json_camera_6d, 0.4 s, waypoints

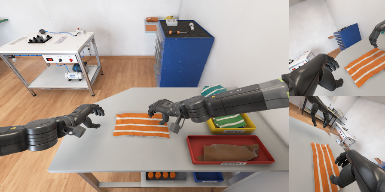R 55 106 592, -18 61 77, -74 -60 31, 40, tips 15 20 124, 21 75 126, 4 74 125, -13 75 122, -27 77 109. L -197 103 560, 31 46 83, -13 89 -45, 35, tips 15 -22 125, 21 -72 125, 4 -72 125, -12 -73 122, -27 -75 109. Base. Head 0 40. Camera 574, 0 -73 -68
{"right": {"position": [0.055, 0.106, 0.592], "rotation": [-0.652, 0.516, -0.556, -0.737, -0.602, 0.306], "gripper": 0.040, "thumb": [0.015, 0.020, 0.124], "index": [0.021, 0.075, 0.126], "middle": [0.004, 0.074, 0.125], "ring": [-0.013, 0.075, 0.122], "little": [-0.027, 0.077, 0.109]}, "left": {"position": [-0.197, 0.103, 0.560], "rotation": [0.941, -0.035, -0.338, -0.127, 0.886, -0.445], "gripper": 0.035, "thumb": [0.015, -0.022, 0.125], "index": [0.021, -0.072, 0.125], "middle": [0.004, -0.072, 0.125], "ring": [-0.012, -0.073, 0.122], "little": [-0.027, -0.075, 0.109]}, "base": [0.000, 0.000, 0.000], "head": [0.001, 0.697]}

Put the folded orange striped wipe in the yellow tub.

{"right": {"position": [0.007, 0.100, 0.617], "rotation": [-0.277, 0.652, -0.706, -0.957, -0.252, 0.143], "gripper": 0.040, "thumb": [0.015, 0.020, 0.124], "index": [0.021, 0.075, 0.126], "middle": [0.004, 0.074, 0.125], "ring": [-0.013, 0.074, 0.122], "little": [-0.027, 0.077, 0.109]}, "left": {"position": [-0.240, 0.077, 0.546], "rotation": [0.864, -0.174, -0.472, -0.132, 0.827, -0.547], "gripper": 0.036, "thumb": [0.015, -0.021, 0.125], "index": [0.021, -0.072, 0.125], "middle": [0.004, -0.072, 0.125], "ring": [-0.012, -0.073, 0.122], "little": [-0.027, -0.075, 0.109]}, "base": [0.000, 0.000, 0.000], "head": [0.001, 0.697]}
